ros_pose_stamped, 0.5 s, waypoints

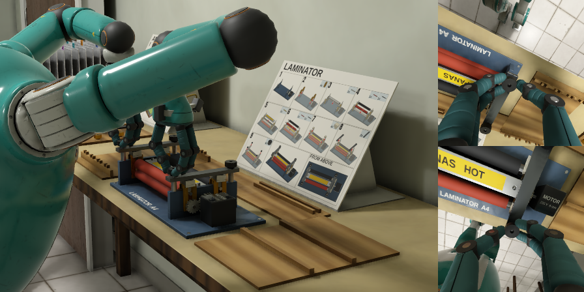R 343 -117 915, 0 0 -100, 38 -93 0, 15, tips 0 -17 145, 12 15 146, -12 15 146. L 343 152 915, 0 0 -100, -37 93 0, 15, tips 0 16 145, 12 -16 146, -12 -16 147. Base. Camera -274 -1378 1308, 48 84 -24, 87 -50 0
right_pose: {position: {x: 0.3428, y: -0.1168, z: 0.9147}, orientation: {x: -0.981, y: -0.193, z: -0.001, w: 0.000}}
right_gripper: {position: 0.0149}
right_thumb: {thumb_x: 0.0000, thumb_y: -0.0170, thumb_z: 0.1451}
right_index: {index_x: 0.0115, index_y: 0.0146, index_z: 0.1460}
right_middle: {middle_x: -0.0115, middle_y: 0.0152, middle_z: 0.1459}
left_pose: {position: {x: 0.3435, y: 0.1519, z: 0.9150}, orientation: {x: -0.189, y: 0.982, z: 0.000, w: 0.001}}
left_gripper: {position: 0.0152}
left_thumb: {thumb_x: 0.0000, thumb_y: 0.0162, thumb_z: 0.1454}
left_index: {index_x: 0.0115, index_y: -0.0157, index_z: 0.1463}
left_middle: {middle_x: -0.0115, middle_y: -0.0164, middle_z: 0.1465}
base: {forward: 0.0000, left: 0.0000, turn_left: 0.000}

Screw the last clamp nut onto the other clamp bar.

right_pose: {position: {x: 0.3415, y: -0.1192, z: 0.9134}, orientation: {x: -0.798, y: -0.603, z: -0.001, w: 0.000}}
right_gripper: {position: 0.0299}
right_thumb: {thumb_x: 0.0000, thumb_y: -0.0239, thumb_z: 0.1452}
right_index: {index_x: 0.0115, index_y: 0.0226, index_z: 0.1460}
right_middle: {middle_x: -0.0115, middle_y: 0.0228, middle_z: 0.1458}
left_pose: {position: {x: 0.3433, y: 0.1500, z: 0.9143}, orientation: {x: -0.594, y: 0.804, z: 0.000, w: 0.001}}
left_gripper: {position: 0.0302}
left_thumb: {thumb_x: 0.0000, thumb_y: 0.0240, thumb_z: 0.1454}
left_index: {index_x: 0.0115, index_y: -0.0234, index_z: 0.1463}
left_middle: {middle_x: -0.0115, middle_y: -0.0232, middle_z: 0.1465}
base: {forward: 0.0002, left: 0.0002, turn_left: 0.000}
